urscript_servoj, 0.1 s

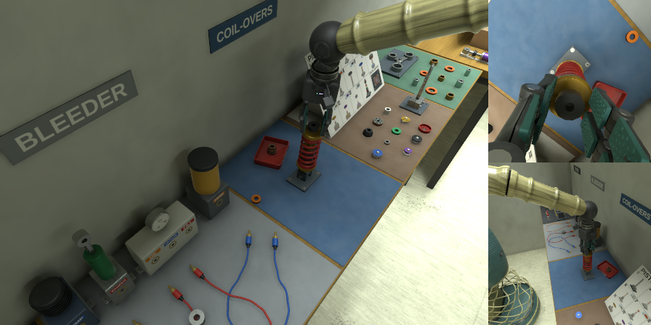R joints 152 9 8 94 -14 -60 70, 771 -232 228, 0 0 -100, 87 50 0, 40. Torso joints 485. Camera 429 372 818, 48 -47 -74, -71 -70 -1
servoj([2.6565, 0.1553, 0.1418, 1.6365, -0.2400, -1.0472, 1.2265])
rq_move(163)
set_torso([0.485])

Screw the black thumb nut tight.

servoj([2.6410, 0.2456, 0.2361, 1.6377, -0.3760, -1.0756, 0.8756])
